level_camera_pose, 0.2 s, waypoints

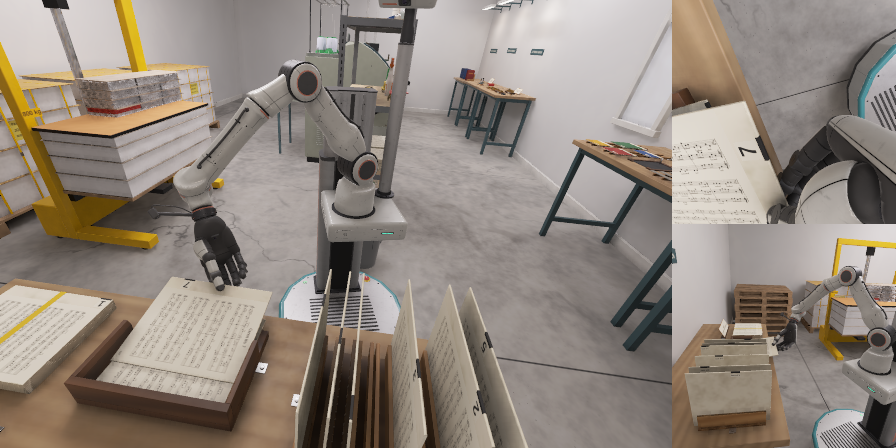R -265 552 583, 49 24 -84, -1 96 27, 0, tips 22 58 176, 30 76 178, 6 77 178, -18 72 172, -39 75 155. Camera 616, 3 51 86, 100 -5 0
R434638396549524416499596527000t500500500i500500500m500500500r500500500l500500500

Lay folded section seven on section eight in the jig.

R434645396548521415499597523000t502528487i499482493m500490496
